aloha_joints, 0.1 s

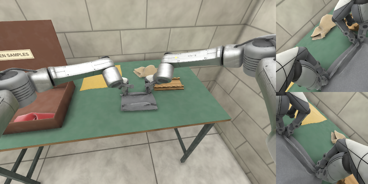R joints 84 52 -96 88 -117 39 -124, 697 -147 837, 2 0 -100, 96 27 2, 0, tips 17 43 135, 27 53 135, 7 52 136, -11 44 63. L joints 76 35 -76 82 -128 58 -124, 693 5 837, 2 0 -100, -96 28 -2, 0, tips 17 -45 135, 24 -57 136, 7 -53 135, -11 -45 62. Torso joints 669. Base. Camera 135 -10 1374, 72 -9 -69, -12 -99 0
[1.324, 0.616, -1.321, 1.438, -2.240, 1.014, -2.155, 0.00, 0.017, -0.045, 0.135, 0.024, -0.057, 0.136, 0.007, -0.053, 0.135, -0.011, -0.045, 0.062, 1.474, 0.910, -1.682, 1.531, -2.050, 0.680, -2.165, 0.00, 0.017, 0.043, 0.135, 0.027, 0.053, 0.135, 0.007, 0.052, 0.136, -0.011, 0.044, 0.063, 0.669, 0.000, 0.000, 0.000]

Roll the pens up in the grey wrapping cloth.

[1.333, 0.623, -1.318, 1.452, -2.238, 1.025, -2.150, 0.00, 0.021, -0.077, 0.119, 0.020, -0.037, 0.127, 0.005, -0.039, 0.126, -0.011, -0.046, 0.061, 1.486, 0.919, -1.679, 1.542, -2.041, 0.689, -2.168, 0.00, 0.021, 0.075, 0.120, 0.021, 0.037, 0.129, 0.005, 0.037, 0.126, -0.011, 0.045, 0.061, 0.669, 0.000, 0.000, 0.000]
